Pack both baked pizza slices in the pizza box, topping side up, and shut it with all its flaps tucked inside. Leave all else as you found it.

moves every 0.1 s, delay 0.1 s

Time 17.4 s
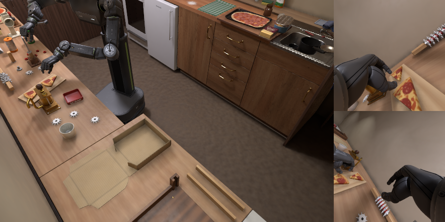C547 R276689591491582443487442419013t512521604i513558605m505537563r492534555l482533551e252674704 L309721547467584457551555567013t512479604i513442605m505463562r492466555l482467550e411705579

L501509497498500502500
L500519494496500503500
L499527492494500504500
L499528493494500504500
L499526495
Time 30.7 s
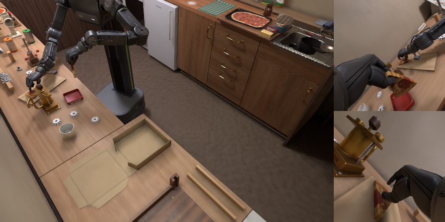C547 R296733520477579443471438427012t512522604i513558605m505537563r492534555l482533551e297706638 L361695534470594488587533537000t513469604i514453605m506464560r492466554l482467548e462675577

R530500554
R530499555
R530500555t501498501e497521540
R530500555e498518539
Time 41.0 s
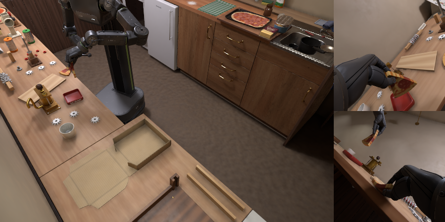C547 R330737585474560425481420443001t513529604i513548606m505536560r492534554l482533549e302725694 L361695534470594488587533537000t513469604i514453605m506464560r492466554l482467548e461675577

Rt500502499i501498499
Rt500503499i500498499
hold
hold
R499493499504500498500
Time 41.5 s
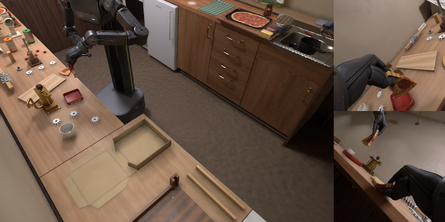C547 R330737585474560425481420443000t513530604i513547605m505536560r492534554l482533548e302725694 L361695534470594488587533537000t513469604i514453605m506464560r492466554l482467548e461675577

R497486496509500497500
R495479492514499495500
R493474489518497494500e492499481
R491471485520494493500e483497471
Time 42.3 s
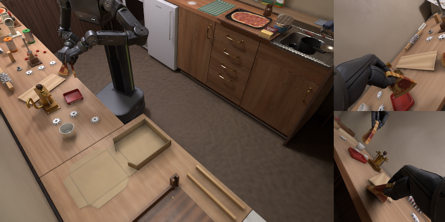C547 R326725578487583446481445419000t513531604i514547605m505536560r492534554l482533548e296723683 L361695534470594488587533537000t513469604i514453605m506464560r492466554l482467548e461675577

R477458477514478498500
R473453480512477499500
R468451484510477499500
R460453491508482499500
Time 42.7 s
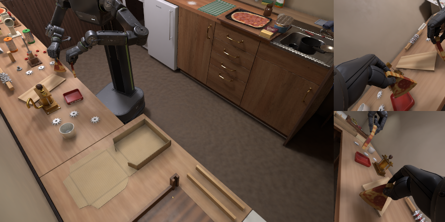C547 R318712570500592460504460409000t513531604i514547605m505536560r492534554l482533548e277710666 L361695534470594488587533537000t513469604i514453605m506464560r492466554l482467548e462675577

R452458498507488499500
R449465503506493500500
R453471505504496500500
R467481505
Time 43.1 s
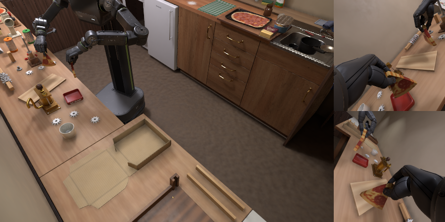C547 R303700569504594467514466407000t513531604i514547605m505536560r492534554l482533548e264697666 L361695535470594488587533537000t513469604i514453605m506464560r492466554l482467548e462675577

R481489504
R492495502
hold
hold
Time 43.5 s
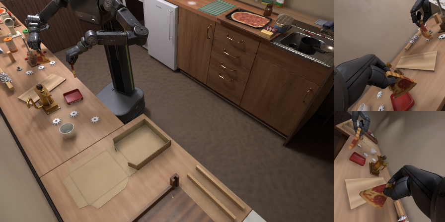C547 R298697570505594467514467407000t513531604i514547605m505536560r492534554l482533548e262694667 L361695535470594488587533537000t513469604i514453605m506464560r492466554l482467548e462675577

hold
hold
hold
hold
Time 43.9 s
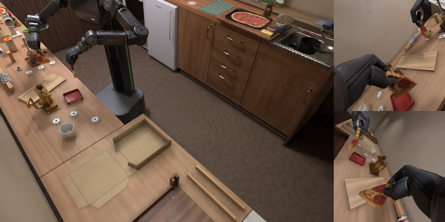C547 R298697570505594467514467407000t513531604i514547605m505536560r492534554l482533548e262694667 L361695535470594488587533537000t513469604i514453605m506464560r492466554l482467548e462675577

R501500502
hold
hold
R500500501
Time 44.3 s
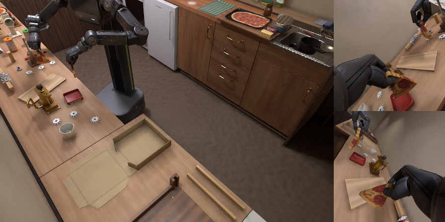C547 R298697570505594467514467407000t513531604i514547605m505536560r492534554l482533548e262694667 L361695535470594488587533537000t513469604i514453605m506464560r492466554l482467548e462675577

hold
hold
hold
hold
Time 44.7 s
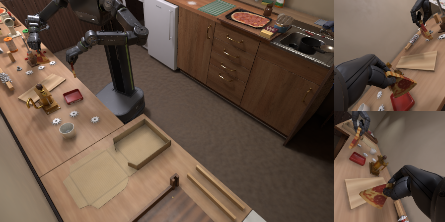C547 R298698570505594467514467407000t513531604i514547605m505536560r492534554l482533548e262694667 L361695535470594488587533537000t513469604i514453605m506464560r492466554l482467548e462675577

hold
hold
hold
hold
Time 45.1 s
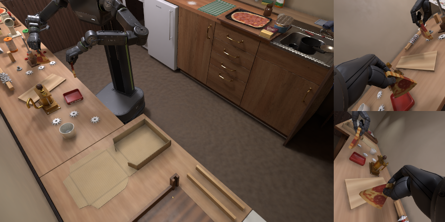C547 R298698570505594467514467407000t513531604i514547605m505536560r492534554l482533548e262694667 L361695535470594488587533537000t513469604i514453605m506464560r492466554l482467548e462675577

hold
hold
hold
hold
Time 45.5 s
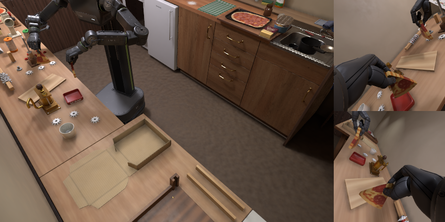C547 R298698570505594467514467407000t513531604i514547605m505536560r492534554l482533548e262694667 L361695535470594488587533537000t513469604i514453605m506464560r492466554l482467548e462675577

hold
B499501500
B496510498
B489524495
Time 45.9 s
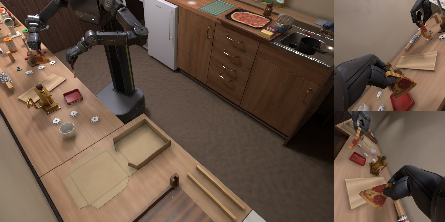C547 R299698570505594467514467407000t513531604i514547605m505536560r492534554l482533548e263694667 L361695535470595488587532537000t513469604i514453605m506464560r492466554l482467548e463675577

B483537492
B479545491
B478547490
R500500501501500500500 B480542491
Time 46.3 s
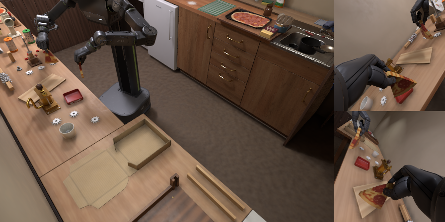C547 R317697570504594467512467406000t513531604i514547605m505536560r492534554l482533548e283694668 L379695533469594488588533534000t513469604i514453605m506464560r492466554l482467548e480674574

R496501501 B486531493
B493516497
B499505499
B501503499
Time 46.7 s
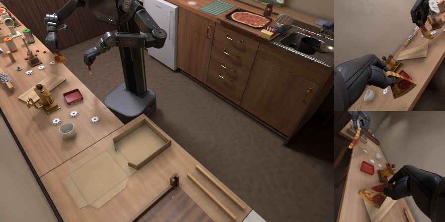C547 R325698570503595468511468406000t513531604i514547605m505536560r492534554l482533548e292694669 L386695532469594489588533533000t513469604i514453605m506464560r492466554l482467548e487675571

B502509498
B502515498
B502520497
B502525496
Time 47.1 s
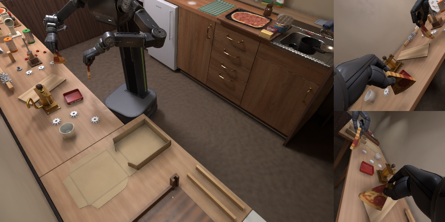C547 R328698567503595468510468406000t513531604i514547605m505536560r492534554l482533548e296694666 L389695529469595489589533533000t513469604i514453605m506464560r492466554l482467548e492675567

B503529494
B503533493
B504537493
B504541493
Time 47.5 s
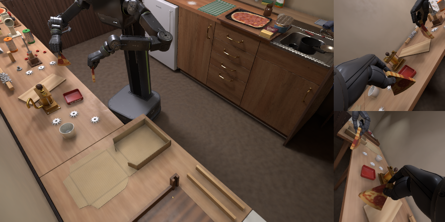C547 R335698561503595468508468406000t513531604i514547605m505536560r492534554l482533548e304694661 L396695522469595490589533531000t513469604i514453605m506464560r492466554l482467548e498675560

B505545492
B505549491
B506553490
B506555490
